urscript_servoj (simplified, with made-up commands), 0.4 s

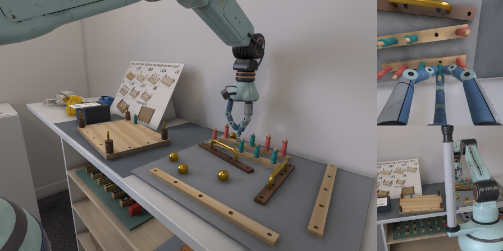R joints 1 52 56 0 64 -55, 646 -9 74, 0 0 -100, 58 81 0, 9, tips 0 -13 146, 11 6 146, -10 6 146. Torso joints 280. Base. Camera 33 -362 284, 69 66 -30, 70 -71 3
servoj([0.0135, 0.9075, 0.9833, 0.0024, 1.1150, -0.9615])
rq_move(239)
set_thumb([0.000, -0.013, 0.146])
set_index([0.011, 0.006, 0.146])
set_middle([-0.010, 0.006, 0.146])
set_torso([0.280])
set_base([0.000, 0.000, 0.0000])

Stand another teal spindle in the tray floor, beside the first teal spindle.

servoj([0.0135, 0.9031, 0.9797, 0.0025, 1.1243, -0.9616])
rq_move(255)
set_thumb([0.000, -0.003, 0.141])
set_index([-0.003, -0.002, 0.138])
set_middle([0.003, -0.002, 0.138])
set_base([0.000, 0.000, -0.0001])
